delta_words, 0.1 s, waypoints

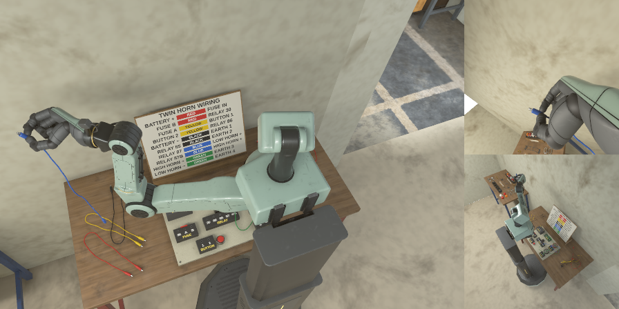R -507 794 573, -88 18 -43, -44 0 90, 0, tips 23 42 129, 25 65 131, 8 54 75, -14 52 68. Base. Camera 1574, 2 83 56, 100 -3 0

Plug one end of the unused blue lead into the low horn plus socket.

R right 0 tipaway 0 open 1t500505498i501495497m500500500r500500500 B500500500
